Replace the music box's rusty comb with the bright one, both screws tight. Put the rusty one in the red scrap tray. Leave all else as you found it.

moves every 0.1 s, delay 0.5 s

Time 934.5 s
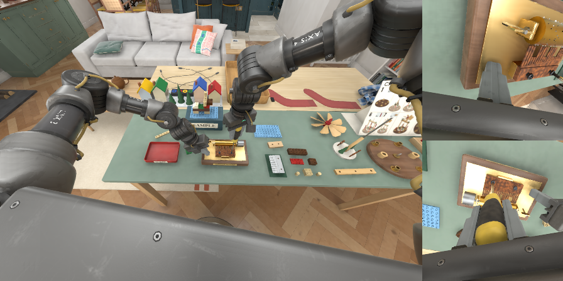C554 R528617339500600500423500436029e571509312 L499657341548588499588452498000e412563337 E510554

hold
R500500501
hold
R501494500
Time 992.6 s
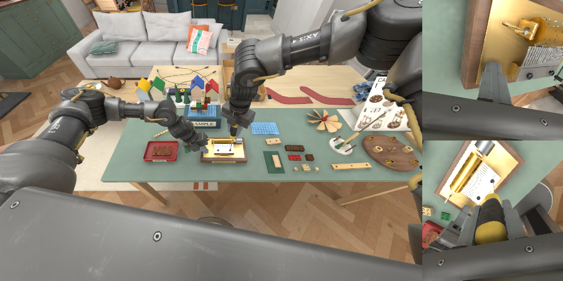C554 R526615342500600500580500440029e573515315 L497656344548588501588452501000e407573333 E510554

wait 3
R500504501500502500500
R500507501500508500500
R500507501500528500500
R501503501500549500500
R501502501500563500500 L501506500
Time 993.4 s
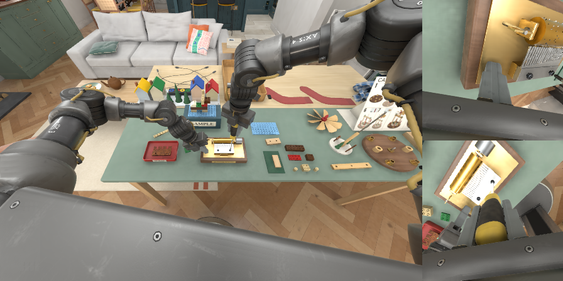C554 R526615343500600500580500440029e573516315 L497656344548588501588452501000e407573333 E510554

R501503501500567501500
R501503501500568501500
R501502501500567500500
R501502501500567500500e504509502
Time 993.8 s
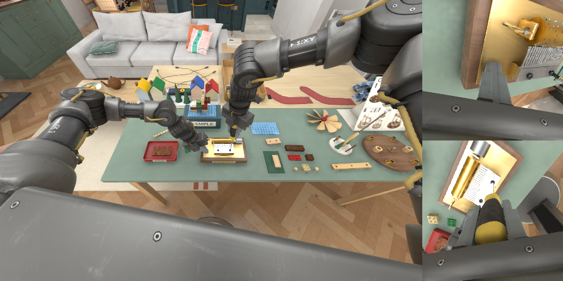C554 R526617343501600500548500412029e574519316 L497656344548588501588452501000e407573333 E510554

R501503501500568500500e502505501
R501503500500567500500e501501500
R501503500500567500500e501501500
R501503500500567500500e501500500
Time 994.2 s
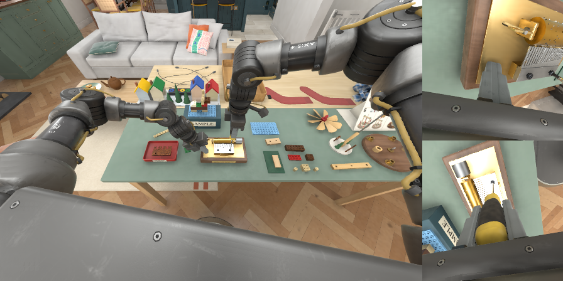C554 R526617343501600500473500404029e577525318 L497656344548588501588452501000e407573333 E510554

R501503501499568500500e501501500
R501503501499568500500
R500502501499567500500e501502500
R501503500500567501500e503501500
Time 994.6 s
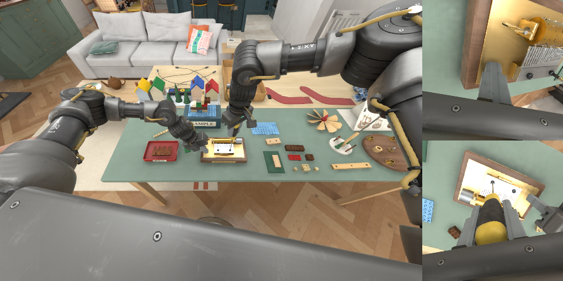C554 R526616343501600500408500460029e577526318 L497656344548588501588452501000e407573333 E510554

R501503500500567501500e501497499
R500503500500567500500
R500503501499567500500e499503501
R500503502499567501500e502503501
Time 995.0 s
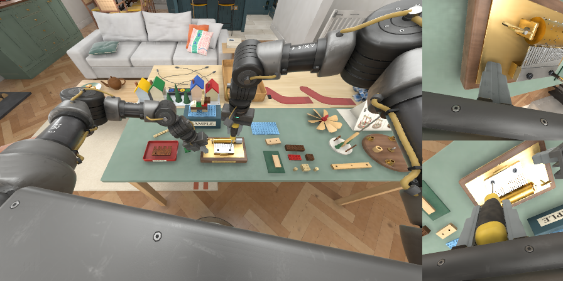C554 R526616343500600500417500556029e578526318 L497656344548588501588452501000e407573333 E510554

R501502501499567501500e500499500
R501502501500567501500e503502500
R500502501500562501500 L501506500500500500500
R500499501500543501500e505511502
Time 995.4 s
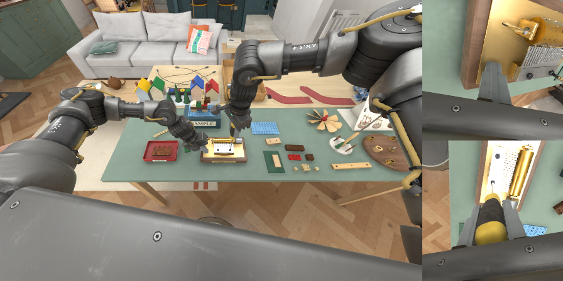C554 R526616343500600501480499598029e578526318 L497656344548588501588452501000e407573333 E510554

R500496501499516501500
R500495501499480501500
R501497501500452500500
R501499501501436500500
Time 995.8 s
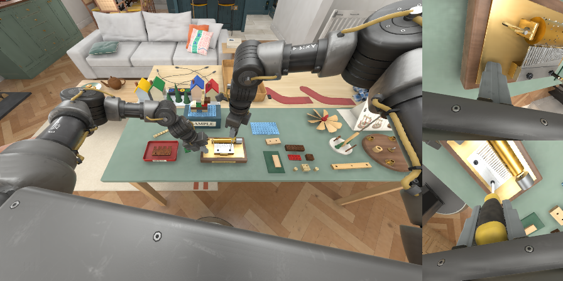C554 R526616343500600501562499579029e578527318 L497656344548588501588452501000e407573333 E510554

R500500501500433500500e494483496
R500500501500433500500
R501500501500433500500
R501500501500433500500
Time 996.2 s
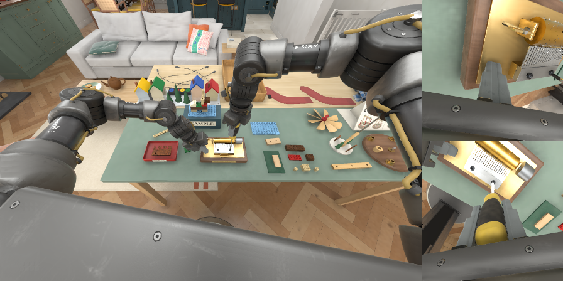C554 R526615342499600500552500585029e579527318 L497656344548588501588452501000e406573333 E510554

R501500501500433500500e491486496
R500500501500433500500
R500500501500432500500
R500500501500433500500e490484494
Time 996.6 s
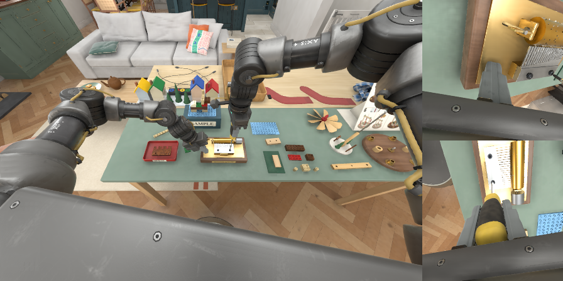C554 R526615343499600500456500590029e577521316 L497656344548588501588452501000e407573333 E510554

R501500501500433500500
R501500501500432500500
R501500501500434500500
R500501501500433501500e495493497
